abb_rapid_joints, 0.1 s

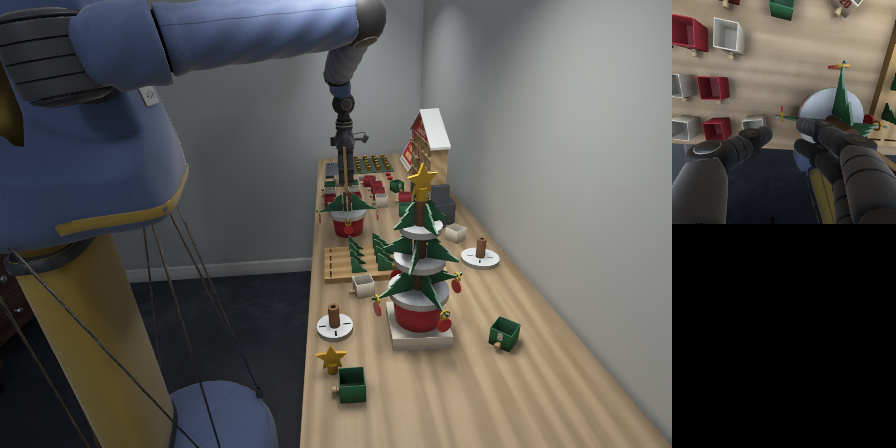R joints 96 -11 -110 81 -71 11 -76, 670 303 169, -3 -2 -100, -20 -98 2, 29, tips 0 -26 176, 15 25 178, -15 25 178. Torso joints 795. Base. Camera 356 -969 611, 18 88 -43, 97 -23 -6
MoveAbsJ [96.2,-10.9,-109.9,80.9,-71.1,10.8,-76.4], vmax, fine, tool0;
g_MoveTo 28.6;
Set_thumb [0.0,-26.4,176.2];
Set_index [15.2,24.8,178.2];
Set_middle [-15.2,24.6,178.3];
Set_torso [794.5];
Set_base [0.0,0.0,0.0];

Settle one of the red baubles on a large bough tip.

MoveAbsJ [96.0,-11.2,-110.6,80.6,-69.9,10.6,-59.0], vmax, fine, tool0;
g_MoveTo 28.7;
Set_thumb [0.0,-26.8,176.2];
Set_index [15.2,24.9,178.1];
Set_middle [-15.2,24.5,178.4];
Set_torso [793.2];
